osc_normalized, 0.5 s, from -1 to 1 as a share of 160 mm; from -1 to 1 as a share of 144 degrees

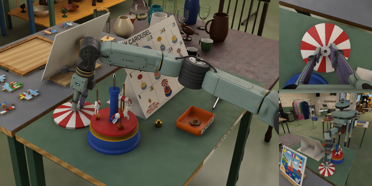R 920 291 52, 24 10 -97, 38 -92 0, 27. Base. Camera -20 1034 835, 55 -65 -52, -74 -67 4

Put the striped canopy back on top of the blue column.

[0.000, 0.000, 0.097, 0.000, 0.000, 0.000, 0.72, 0.000, 0.000, 0.000]
